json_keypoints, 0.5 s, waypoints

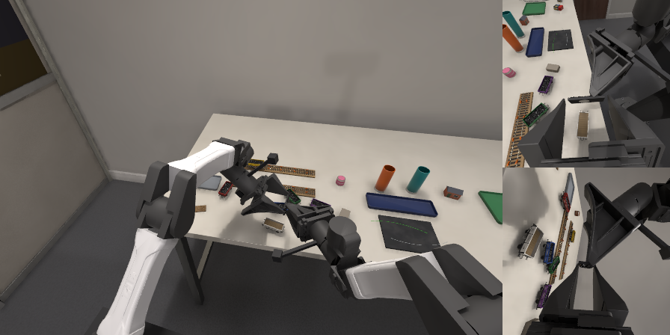R 507 46 148, 82 55 -13, 10 8 99, 26. L 527 65 157, -7 -76 -64, -100 2 9, 75. Camera 35 23 714, 72 20 -66, 27 -96 0
{"right": {"points": [407.8, -20.1, 163.4, 504.4, 44.4, 125.6, 508.8, 48.2, 171.1]}, "left": {"points": [535.6, 157.0, 233.6, 479.5, 66.5, 160.7, 574.1, 64.3, 152.5]}}

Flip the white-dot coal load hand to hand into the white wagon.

{"right": {"points": [401.6, -25.0, 142.6, 495.5, 38.5, 98.0, 498.6, 48.6, 138.7]}, "left": {"points": [541.2, 173.7, 254.0, 485.3, 83.7, 180.6, 579.4, 81.3, 172.6]}}
